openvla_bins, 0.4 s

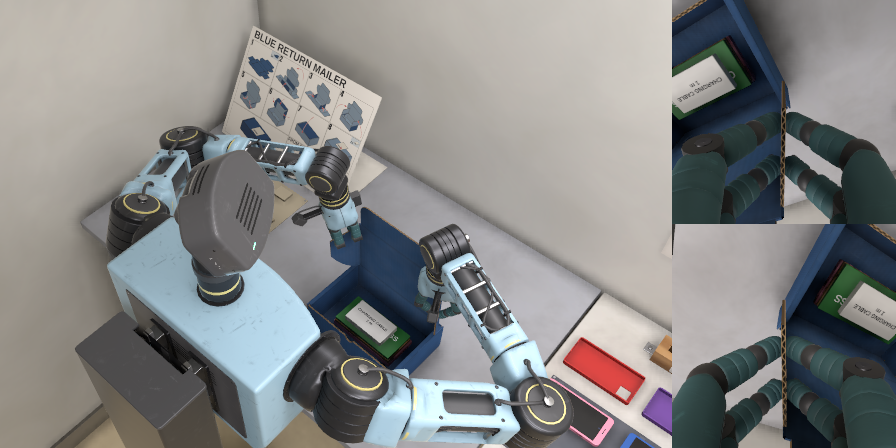R 200 155 1453, 8 51 85, -96 -19 20, 0, tips 19 -6 131, 19 7 130, -19 7 131, -19 -6 131. L 18 25 1562, 15 56 81, -34 -74 58, 0, tips 19 6 131, 19 -7 130, -19 -8 131, -19 6 130. Base. Camera 1410, 0 -64 -77

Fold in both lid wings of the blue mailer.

120 127 132 141 164 167 0 128 128 128 128 128 128 128 128 128 128 128 128 129 134 126 132 104 79 0 128 128 128 128 128 128 128 128 128 128 128 128 128 128 128
